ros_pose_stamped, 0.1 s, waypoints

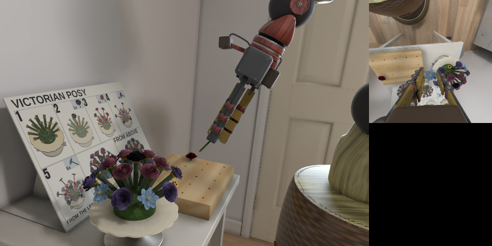R 367 42 225, 40 4 -91, 22 96 14, 35. Base. Camera 368 641 390, 11 -96 -25, -99 -14 7
pose: {position: {x: 0.3665, y: 0.0423, z: 0.2246}, orientation: {x: 0.125, y: 0.970, z: 0.045, w: 0.201}}
gripper: {position: 0.0348}
base: {forward: 0.0000, left: 0.0000, turn_left: 0.000}

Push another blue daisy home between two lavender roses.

pose: {position: {x: 0.3758, y: 0.0904, z: 0.2148}, orientation: {x: 0.015, y: 0.972, z: 0.010, w: 0.233}}
gripper: {position: 0.0312}
base: {forward: 0.0000, left: 0.0003, turn_left: 0.000}
